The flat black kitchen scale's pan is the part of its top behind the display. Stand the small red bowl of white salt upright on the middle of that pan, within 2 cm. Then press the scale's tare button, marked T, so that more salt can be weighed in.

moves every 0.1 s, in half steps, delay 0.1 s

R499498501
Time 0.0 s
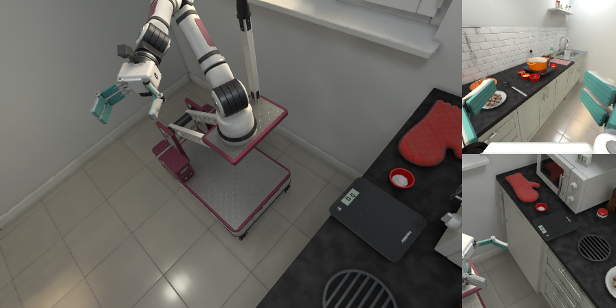C556 R420596342487506401401500513120e427606489

R513504499503498500500
R535512496507494501500
R561522493510492501500
R578528490510492501500
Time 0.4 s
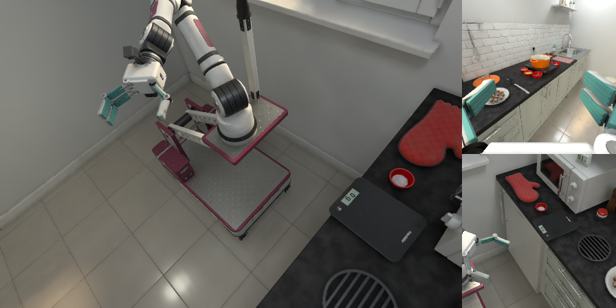C556 R428599342491511401400498509120e426606488

R592536487511492503500
R597538487511490503500
R600538487513490501500
R602540488513490501500
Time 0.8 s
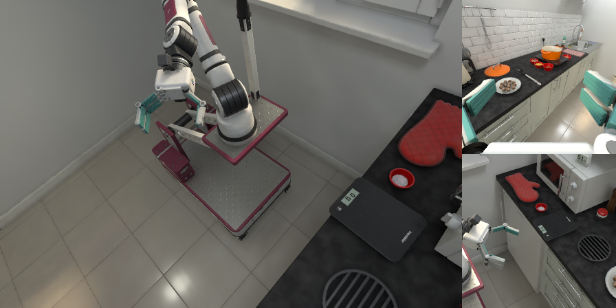C556 R449607339497519402400496503120e434599484

R599538488511490503500
R602540485511488503500
R600538487513490501500
R602538488513490501497
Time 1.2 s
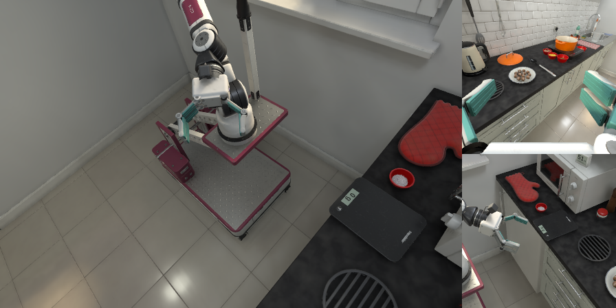C556 R471616336503528404400494496120e442591477

R600538489513488501500
R600540492513488501497
R602540497513490501500e518468445
R599540502511490503500e512470439
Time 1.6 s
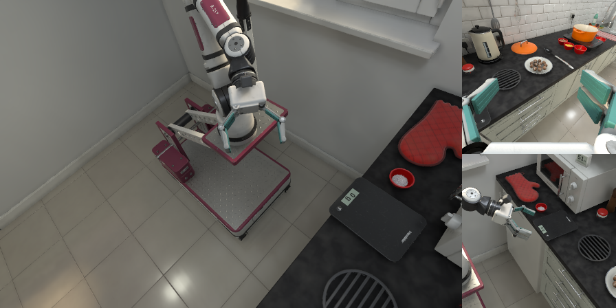C556 R494625334509537407401494488114e448583466

R599542508511488503500e508472435
R596542514513490501495e515474436
R596542519513490501500
R595544523510490501500
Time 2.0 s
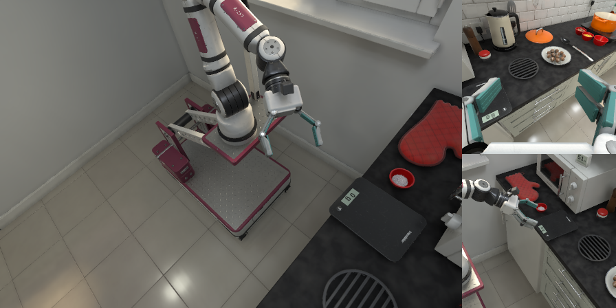C556 R516635337515545412402493480109e452578452

R595544529511490503500
R595544535513488501496
R591544539513488501500
R589546543513490501500
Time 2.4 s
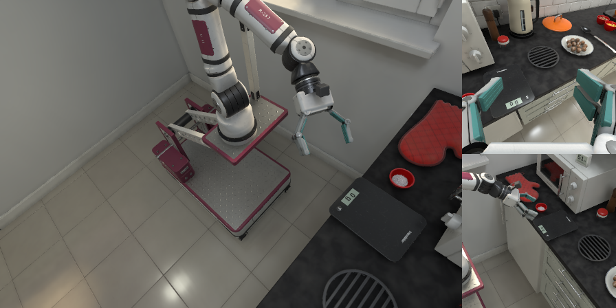C556 R536645344520553418404493472105e460574440

R588546548513490501500
R585546548513490501496
R584548543513490501500
R588552542513490501500
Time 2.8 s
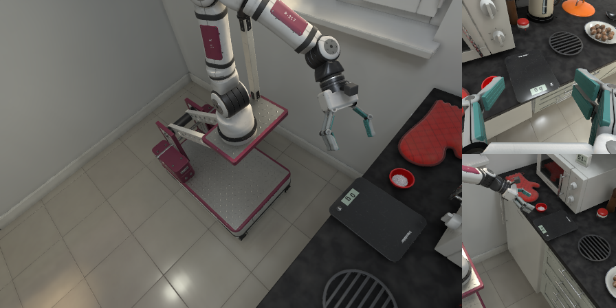C556 R556656354525561424406495465101e470573426

R584556532510490501500
R584560524510490501500
R579566511513490501500
R576574500513488501500
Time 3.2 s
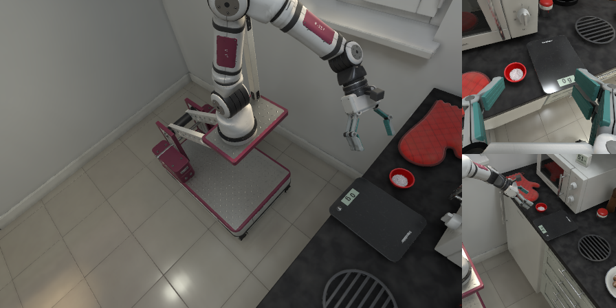C556 R574670360528567432409496459101e487577409

R562572485513488501500
R545562477513490501500
R528546474511492500500
R515534476508494500500
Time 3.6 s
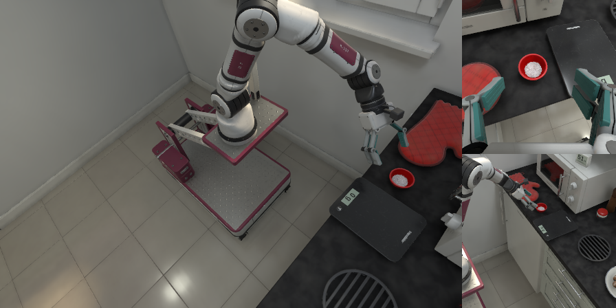C556 R586685356531574440412499453101e499584396

R507518484504494499500
hold
R499496499
hold
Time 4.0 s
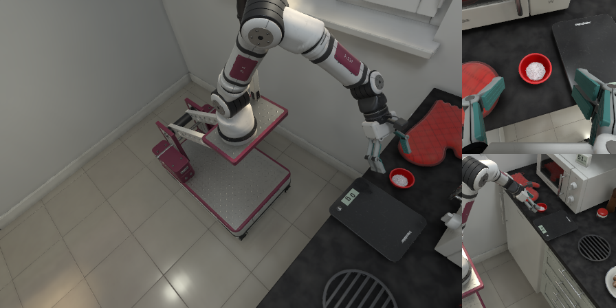C556 R587688354533575443413500450101e500585394

hold
hold
R496496501
R496492501
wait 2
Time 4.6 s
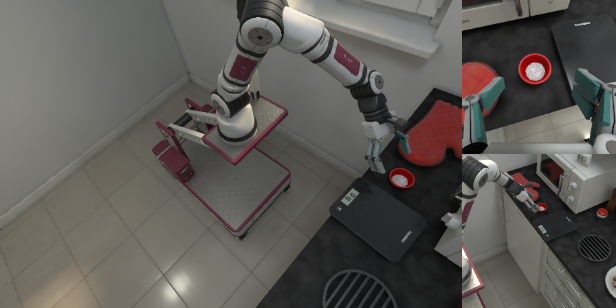C556 R587687354533575442413500450101e500585394

hold
R506506494
R514518486500500500497
R522532477
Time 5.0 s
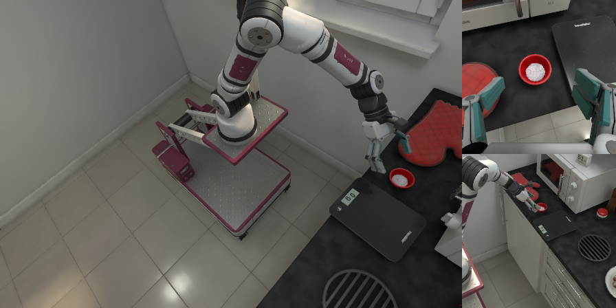C556 R588688353533575443413500450101e502587392

R524538473500500500494
R521536473
R515526476499500499495
R510518484
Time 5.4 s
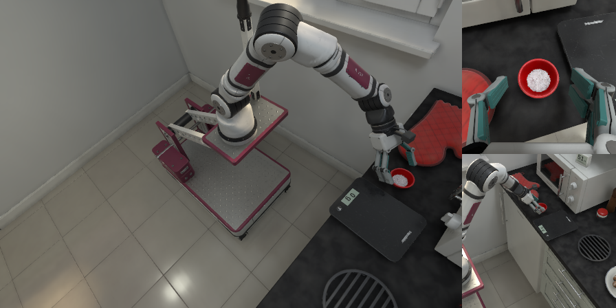C556 R593697347533575443413500451090e509593386

R506510491
R501504496500500500500
hold
R497496500
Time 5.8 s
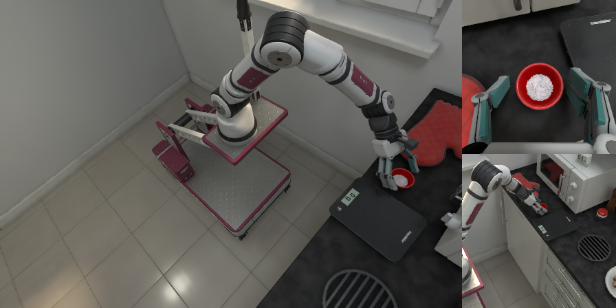C556 R595700345533575442413500451088e510594385

hold
R497496500500500500474
hold
hold
R499496501
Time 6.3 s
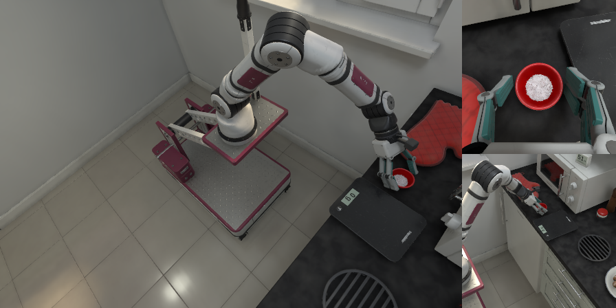C556 R595699345533575442413500451066e510594385

R499494501
R499484501
R497472500500500500493
R494458494500500500504
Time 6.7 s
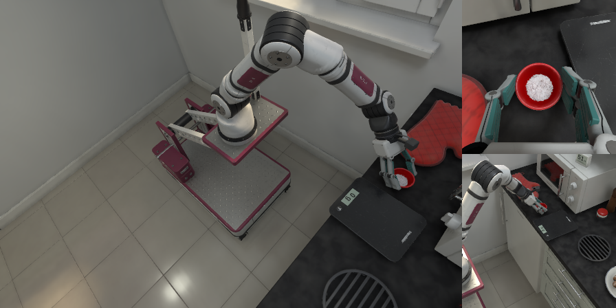C556 R595698345533575442413500450066e509593386

R490446487500502500500
R480440475
R467442459500502500500
R454458444501504499500
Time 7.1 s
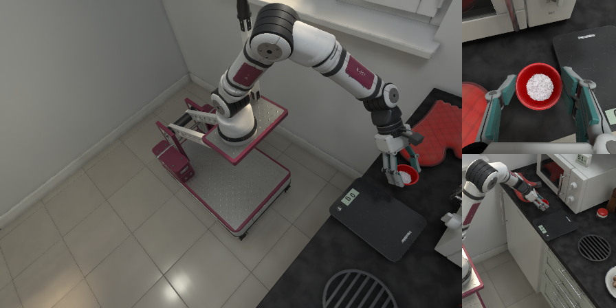C556 R592687340532575442413500451066e501588388

R449474435
R447490431499502499500
R446500432497504500500
R450514437
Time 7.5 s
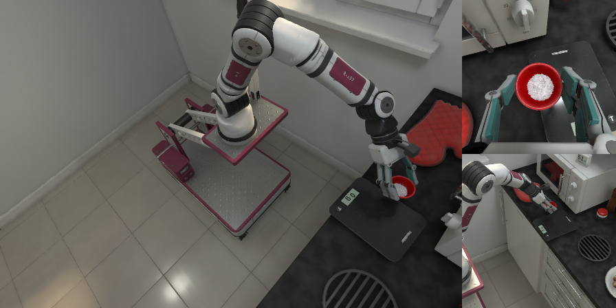C556 R581683326531575442412500453066e495586386

R457524447500504500500
R469534463
R480536480
R491528492
